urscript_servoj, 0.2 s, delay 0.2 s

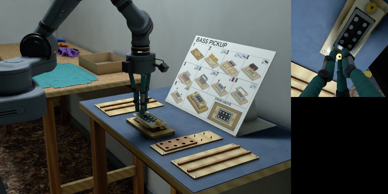R joints -38 69 28 112 -12 46 152, 478 -85 54, 1 0 -100, -27 -96 0, 15. Torso joints 733. Base. Camera -88 -1172 493, 45 84 -31, 88 -47 -1
servoj([-0.6584, 1.2121, 0.4959, 1.9525, -0.2042, 0.7997, 2.6504])
rq_move(226)
set_torso([0.733])
set_base([0.000, 0.000, 0.0000])

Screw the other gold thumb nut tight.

servoj([-0.6574, 1.2114, 0.4933, 1.9512, -0.2049, 0.8045, 2.6629])
rq_move(212)
set_base([0.000, 0.000, 0.0001])
